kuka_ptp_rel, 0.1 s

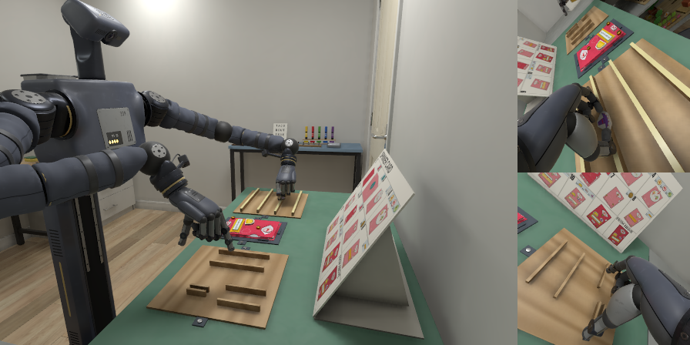R joints 61 54 -75 126 38 -78 68, 487 -174 92, 0 0 -100, 100 7 0, 72, tips 15 -12 123, 15 105 124, 6 44 74, -10 40 66, -21 39 60. L joints 51 58 -57 66 111 -78 -89, 523 383 12, 0 -2 -100, -7 100 -2, 17, tips 17 -24 107, 17 -69 108, 6 -44 67, -10 -41 60, -22 -41 54. Torso joints 677. Camera 798 -727 412, -31 92 -24, 95 31 -2

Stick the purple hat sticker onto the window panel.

L: PTP_REL {A1 0.22, A2 0.41, A3 0.18, A4 0.77, A5 0.03, A6 -0.25, A7 0.63}
L: GRIP(2.7)
L: SET_thumb({thumb_x -0.7, thumb_y -1.0, thumb_z -0.3})
L: SET_middle({middle_x 0.0, middle_y -0.5, middle_z -1.6})
L: SET_ring({ring_x 0.1, ring_y -1.3, ring_z -0.7})
